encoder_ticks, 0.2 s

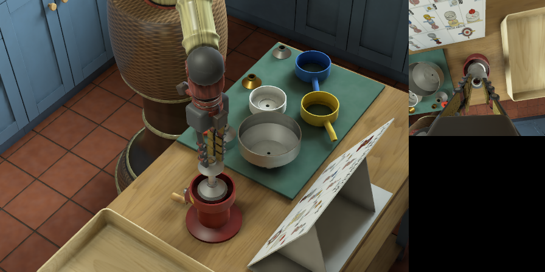R joints 36 40 16 62 0 63 -36, 630 -437 256, 0 1 -100, 0 -100 -1, 26. Torso joints 245. Camera 1427 -1200 1444, -51 48 -71, 71 70 -4
2460,2501,2227,2751,2051,2763,1635,26,245

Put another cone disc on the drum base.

2459,2505,2235,2756,2051,2746,1636,21,245
